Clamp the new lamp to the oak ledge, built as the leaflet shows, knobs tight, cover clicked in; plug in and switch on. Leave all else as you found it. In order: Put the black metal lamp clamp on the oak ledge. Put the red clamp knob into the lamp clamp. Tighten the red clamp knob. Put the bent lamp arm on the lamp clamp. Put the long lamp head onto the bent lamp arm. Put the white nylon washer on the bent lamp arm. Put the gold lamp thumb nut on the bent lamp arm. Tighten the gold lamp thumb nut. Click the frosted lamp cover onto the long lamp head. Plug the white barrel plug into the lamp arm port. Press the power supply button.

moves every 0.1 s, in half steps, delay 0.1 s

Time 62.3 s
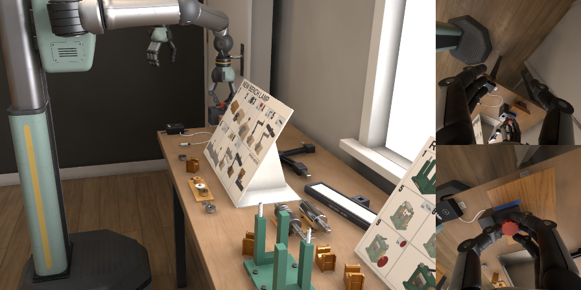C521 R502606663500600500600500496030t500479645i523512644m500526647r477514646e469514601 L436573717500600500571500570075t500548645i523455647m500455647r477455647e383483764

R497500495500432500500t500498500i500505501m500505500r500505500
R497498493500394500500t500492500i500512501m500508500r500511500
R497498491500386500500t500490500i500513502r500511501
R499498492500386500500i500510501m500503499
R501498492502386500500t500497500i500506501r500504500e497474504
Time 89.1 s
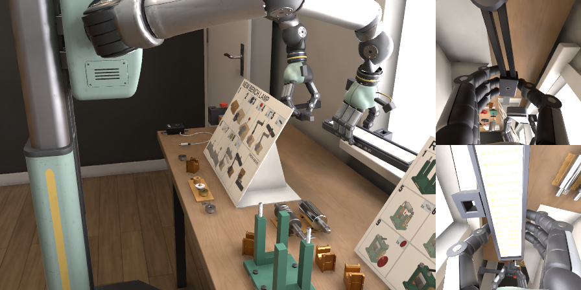C521 R586586513499597526414513451056t500462645i523536646m500536646r477536646e521497457 L560584565511595472598495519026t500522644i523479646m500479646r477479646e489492624

R436404456531500480500 L477416505545532472500
R433410458530500478500 L475420508547534471500
R429412459530502478500 L476422513547536469500
R427416459528504478500 L480426511547538469500
R426422453528504476500 L482430512547536471500
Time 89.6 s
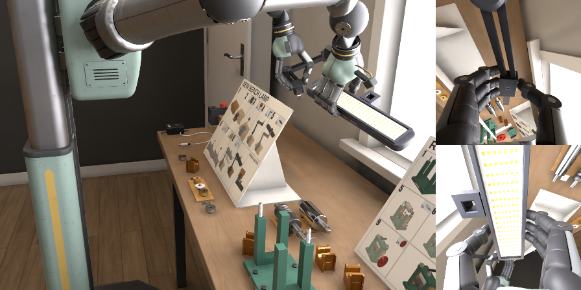C521 R570560501518583553419543460056t500462645i523536646m500536646r477536646e497500417 L555562567533594504593469482026t500522644i523479646m500479646r477479646e480468614

R427428445528506474500 L485436508549534471500e460442442
R431438431526510474500 L488444502551532471500e464450428
R438452426524512475500 L490452497549526473500e473464423
R461472452515508484500 L494470497531514482500e485484449
Le497498479
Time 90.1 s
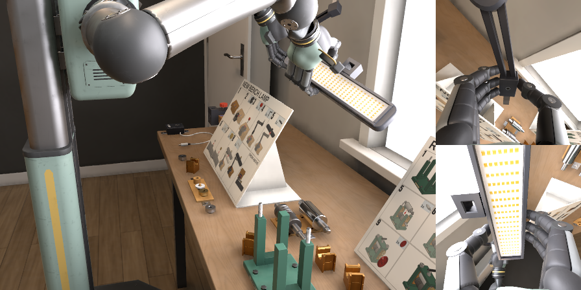C521 R551543485541560569430569481056t500462645i523536646m500536646r477536646e461519396 L552546569561574528571464440026t500522644i523479646m500479646r477479646e470453598

hold
hold
hold
L492494497500500498500
R491494495
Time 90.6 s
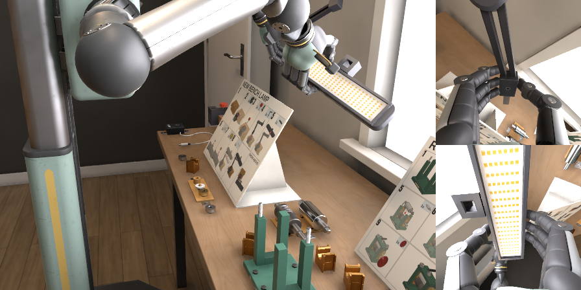C521 R551542483542558569431570483056t500462645i523536646m500536646r477536646e458522395 L553546569563572530570465437026t500522644i523479646m500479646r477478646e469453596

R494494497
hold
hold
hold
hold
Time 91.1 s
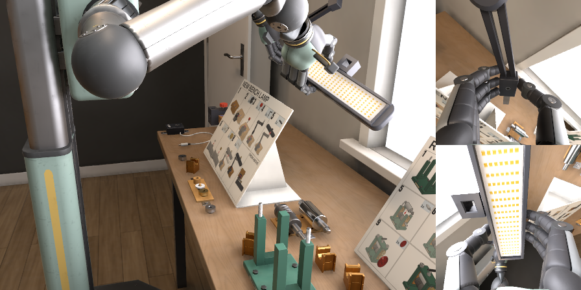C521 R550541482542558569431571483056t500462645i523536646m500536646r477536646e458522395 L553545569563572530570465437026t500522644i523479646m500479646r477478646e469453596

R494496499 B499502500
B497508500
B495517500
L493496507 B492527500
B489535500
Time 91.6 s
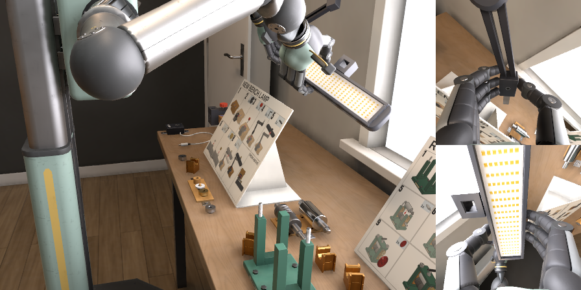C521 R548542484542558570431571483056t500462645i523536646m500536646r477536646e456522398 L551545571563571530570465437026t500522644i523479646m500479646r477478646e467453599

B487543500
B485549499
B483554499
B482558500
B481563500
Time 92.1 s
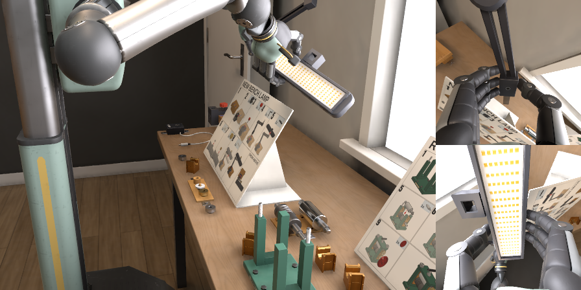C521 R535541507542558569431571483056t500462645i523536646m500536646r477536646e442522420 L537545593563572530569465437026t500522644i523479646m500479646r477478646e454453621

B480564500
B480564500
B480565500
B481562499
B482559499
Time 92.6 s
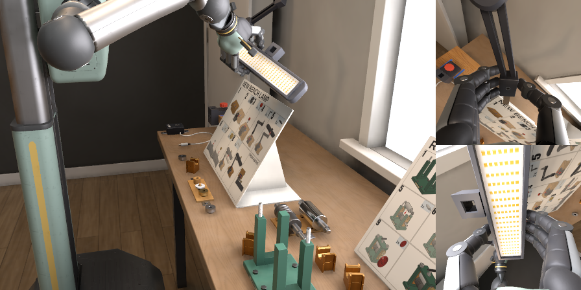C521 R516541539542558569431571483056t500462645i523536646m500536646r477536646e423522451 L518545625563571530569465437026t500522644i523479646m500479646r477478646e436453652

Li500515494r500515495 B483555500
B485549500
B487542500
B489535500
B491527500
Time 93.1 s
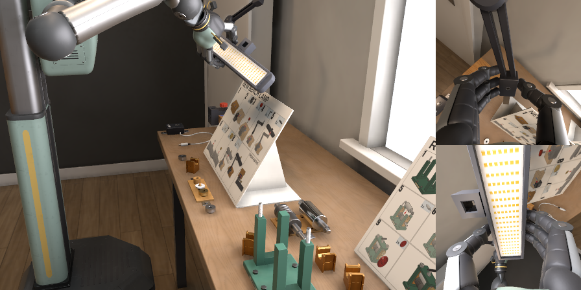C521 R500541565543558569431571483056t500462645i523536646m500536646r477536646e408522477 L503545651563571530569465437026t500522644i523479646m500479646r477479646e420453678

B494519500
B497509500
hold
hold
hold
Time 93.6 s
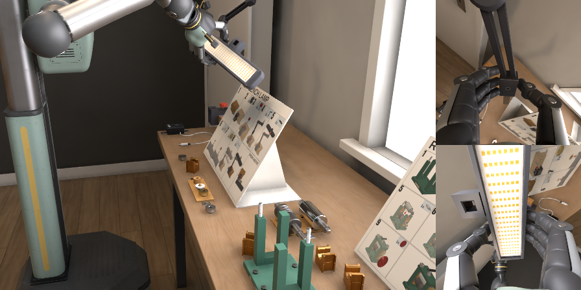C521 R495541572543558569431571483056t500462645i523536646m500536646r477536646e403522485 L498545659563572530569465437026t500522644i523479646m500479646r477479646e416453685

hold
hold
hold
hold
hold
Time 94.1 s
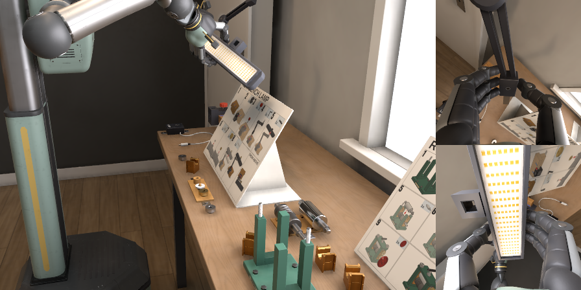C521 R495541572543558569431571483056t500462645i523536646m500536646r477536646e403522485 L498545658563571530569465437026t500522644i523479646m500479646r477479646e415453686

hold
L499500506500504498500
L510520530503520492500
L521542552506536487500
L520560555511542481500e527542593
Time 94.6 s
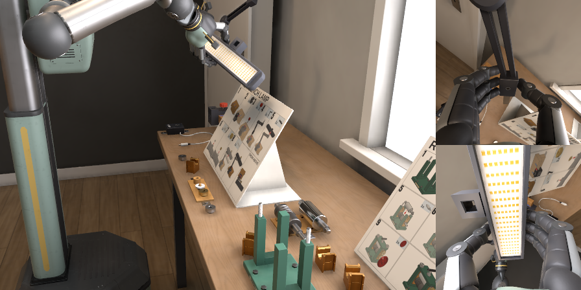C521 R496542571543558569431571483056t500462645i523536646m500536646r477536646e403522485 L500547660567570526564464432026t500522644i523479646m500479646r477479646e416453689

L513568546516542476500e539564595
L504572531520540473500e539566564
L493572519525534469500
L477572505529526468500
L467566491529518470500
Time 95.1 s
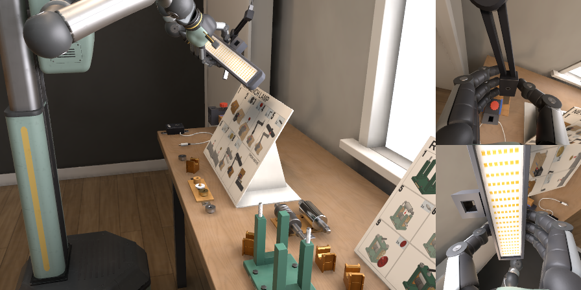C521 R496542572543558569431571483056t500462645i523536646m500536646r477536646e403522485 L504566670586551507527467410026t500522644i523479646m500479646r477479646e425467708

L468546485524508477500e558572438
L476524486516500484500e545564438
L478516487514498490500e537564439
L476516482511498492500e530554419
L479514479509500491500e509524358
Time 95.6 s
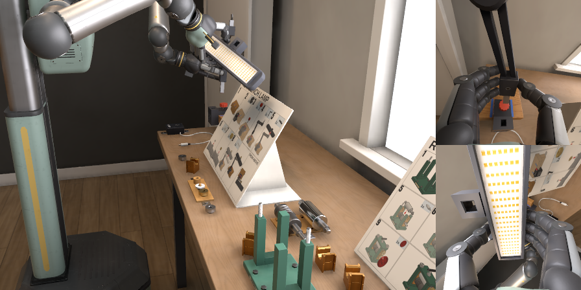C521 R496542572543558569431571483056t500462645i523536646m500536646r477536646e403522485 L497577667594534509515483403026t500522644i523479646m500479646r477478646e438485693

L486506486507498491500e491502351
Le490498418
hold
L497496508
L497498506
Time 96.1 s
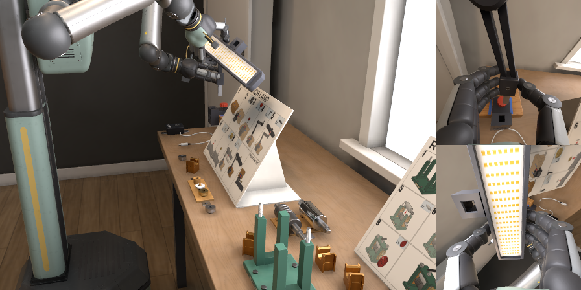C521 R496541571543558569431571483056t500462645i523536646m500536646r477536646e403522485 L495579664595528511515487402026t500522644i523479646m500479646r477478646e438488668

hold
hold
hold
L498494488512506502500e502492516
L501490476523514505500e499486532
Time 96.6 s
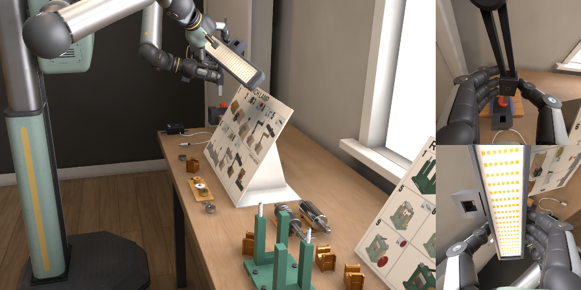C521 R496542572543558569431571483056t500462645i523536646m500536646r477536646e403522485 L495579664595528511515487402026t500522644i523479646m500479646r477478646e438488668

L504488472527516506500e499482536
L502488472527516506500e499482536
L501488466525518506500e497482536
L501490466520520503500e497484538
L497496479502518498500e502500553
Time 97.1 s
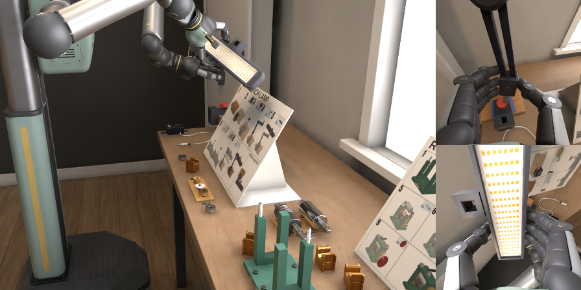C521 R496542572543558569431571483056t500462645i523536646m500536646r477536646e403522485 L497577656595532505501512401026t500522644i523479646m500479646r477478646e437484676

L491500495481512491500e509516562
L487504506473506490500e508520556
L486504510473504490500e505516537
L487504508475502490500e503508510
L487504506475502492500e502506498
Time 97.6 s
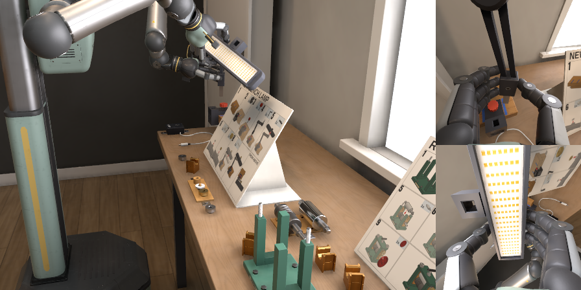C521 R496542572543558569431571483056t500462645i523536646m500536646r477536646e403522485 L496577654596526492491501400026t500522644i523479645m500479646r477478646e439488691

L485508506475498490500e505528519
L482510510477494491500e508556558
L482512512488488496500e505598602
L482510512502482500500e488640628
L484508512512476502500e466664622
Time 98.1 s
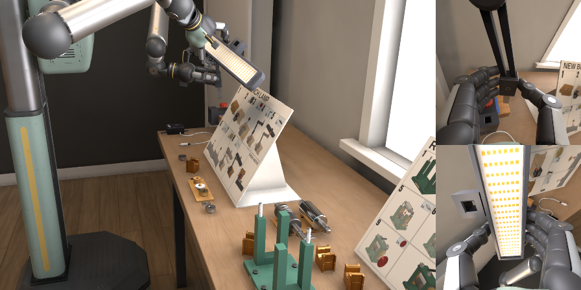C521 R496542572543558569431571483056t500462645i523536646m500536646r477536646e403522485 L492580655598518492495482402026t500522644i523479645m500479646r477478646e440502706

L484510514518474505500
L486512512520476505500
L487514506518480505500
L490522503512486502500t500474489i500514496m500516494r500516495
L492528503506492501500
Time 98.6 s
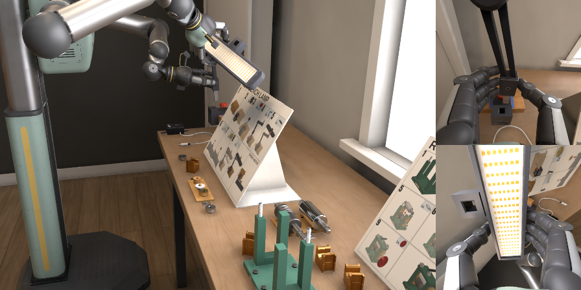C521 R496541572543558569431571483056t500462645i523536646m500536646r477536646e403522485 L490583658596521517518497402026t500522644i523479645m500479646r477478646e429544727

L493516503
L496504501
hold
L496498499500500500500
hold
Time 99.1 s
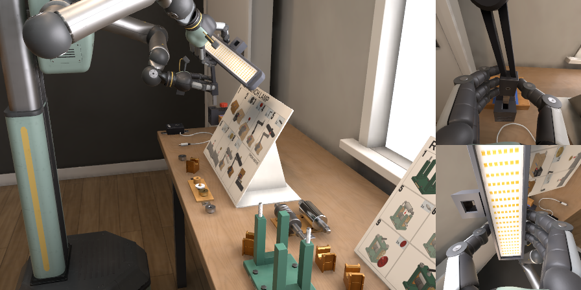C521 R496542572543558569431571483056t500462645i523536646m500536646r477536646e403522485 L489587658595521521522500402026t500523644i523479646m500479646r477478646e429547725

hold
L494500501495498503500
L492504503495496507500
L493508503
L496508501498500502500
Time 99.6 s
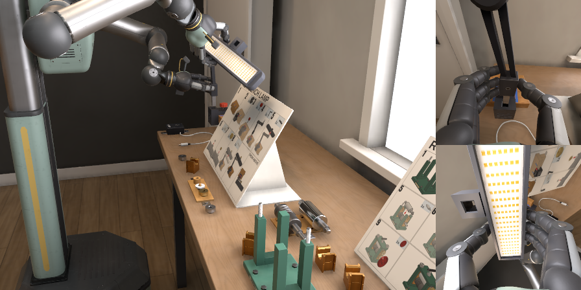C521 R496542572543558569431571483056t500462645i523536646m500536646r477536646e403522485 L488588658594524522523499403026t500523644i523479646m500479646r477478646e427550726

L496510501498500500500
L498512502
L498508502
hold
hold
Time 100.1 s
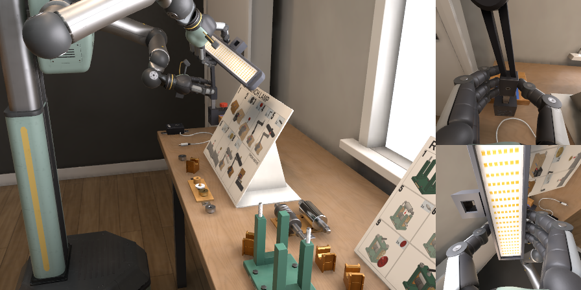C521 R496542572543558569431571483056t500462645i523536646m500536646r477536646e403522485 L488592658594525523524499403026t500523644i523479646m500479646r477478646e428550725

hold
L496510499
L496526499
L498530500
L498532502
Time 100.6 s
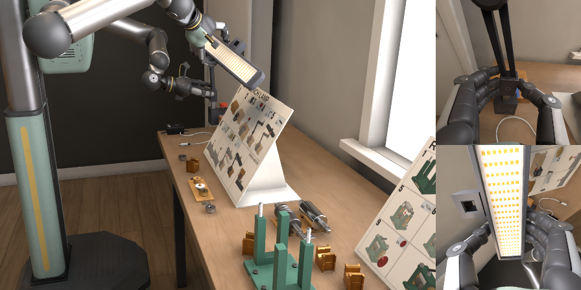C521 R496541572543558569431571483056t500462645i523536646m500536646r477536646e403522485 L488594658594525523524498403026t500522644i523479646m500479646r477478646e429550723

L496532499
L498526500
L498518500
L496514497
L496508497
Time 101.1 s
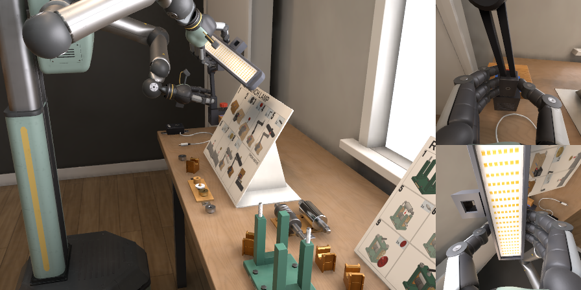C521 R496542572543558569431571483056t500462645i523536646m500536646r477536646e403522485 L488601659594525523524498403026t500522644i523479646m500479646r477478646e431549720

hold
hold
R520478527513494506500 L496506499t500480493i500511497m500512496r500512496
R541456554529488512500 L494504499t500493498i500504499m500504499r500504499
R550452562534486517500 L492500499500500500500t500501500i500499500m500499500r500499500
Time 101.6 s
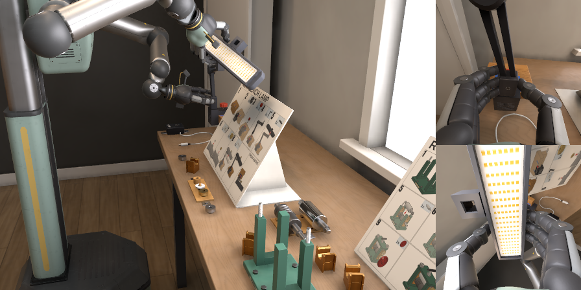C521 R497540574540556572430570485056t500462645i523536646m500536646r477536646e405520485 L488601659594524523524498403026t500522644i523479646m500479646r477478646e431549720

R546454559534486515500 L482496497
R541456554534486515500 L469492493t500501500
R535458552534486515500 L456488494496502499500t500499500
R532464547534486513500 L451496503488502502500t500501500i500499500m500499500r500498500
R530472543534486513500 L457508516479502507500t500506500i500494500m500494500r500494500
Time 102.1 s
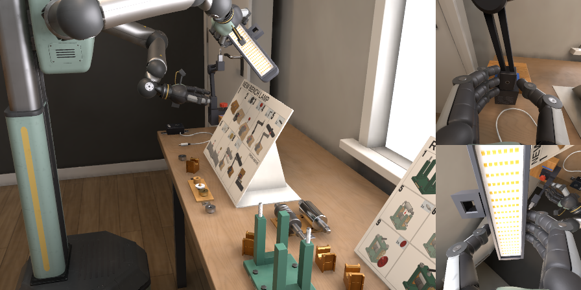C521 R510528590522534591421561496056t500462645i523536646m500536646r477536646e421512491 L483600657594525522524497403029t500524645i523477646m500477646r477477646e428553722

R527478536534488515500 L467522536468498512500t500510500i500491500m500490500r500491500
R523480534536488515500 L474530553458496514500t500512500i500489500m500488500r500489500
R518482529536488513500 L481530564449490517500t500512500i500489500m500489500r500489500
R511482524536488513500 L488526567447482521500t500509500i500492500
R505484519536488513500 L497520562450478523500
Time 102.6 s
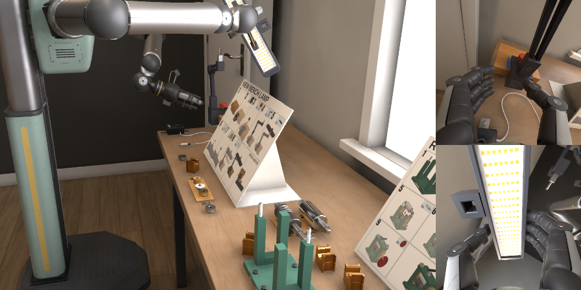C521 R518522600507504600413548504056t500462645i523536646m500536646r477536646e434514498 L474607668590542514529468410052t500535645i523466646m500465646r477466647e425543734

R501486518536490513500 L504512557454476524500
R498490514536490513500e538550534 L508504554458474526500
R494490511536490513500 L505498549461476531500
R491490509536492513500 L497494546463476531500e448480555
R489490505538492514500 L490490541465472529500e463478535
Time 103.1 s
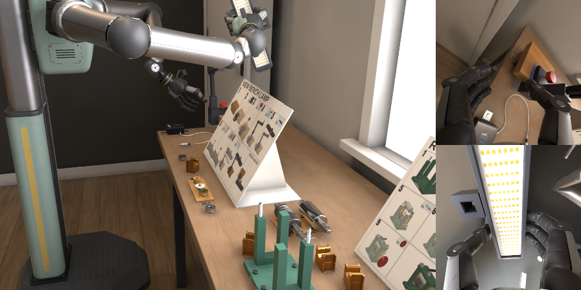C521 R519519603498471596406533508056t500462645i523536646m500536646r477536646e443526505 L475611683574567509557445438061t500540645i523462646m500462646r477462646e419524746

R488494498538492514500 L481488532467468530500e477476521
R486496496538492514500 L476486527467464530500
R485496494537492511500 L470488524470460528500
R483498493536492513500 L462490523470456528500
R483500490538492514500 L457494518470452528500
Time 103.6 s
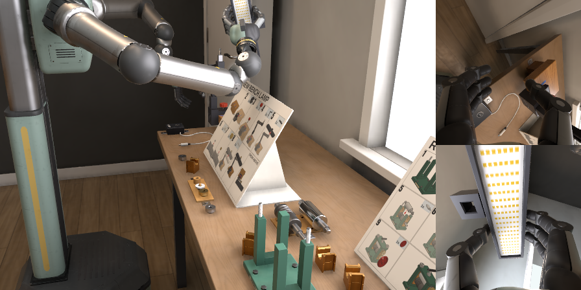C521 R516517602498440580402517510056t500462645i523536646m500536646r477536646e446543513 L470608691551586504585451478061t500540645i523462646m500462646r477462646e410518754

R482500487539492512500 L455498518472448528500
R480504485536490513500e491576545 L455500518476446529500e489492508
R478508483536490513500e479582545 L452500521478444529500e487492508
R477512478538490514500e469586548 L450496525484444528500e487492508
R473514476538490514500e462586551 L450492527488446529500e491480505
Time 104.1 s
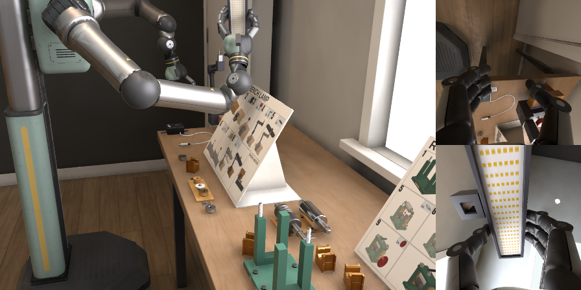C521 R512519598502417555400501504056t500462645i523536646m500536646r477536646e443563523 L457608696525597499592477533061t500540645i523462646m500462646r477462646e405516757

R471522476536490513500e456586554 L449484529494448529500e501456496
R470526473536490513500e449584559 L453478532500452530500e505442491
R468530469538490514500e440582564 L471484520501472518500e507460491
R466534467538490514500e438576568 L489494506501492506500
R466538467539488512500e435566569
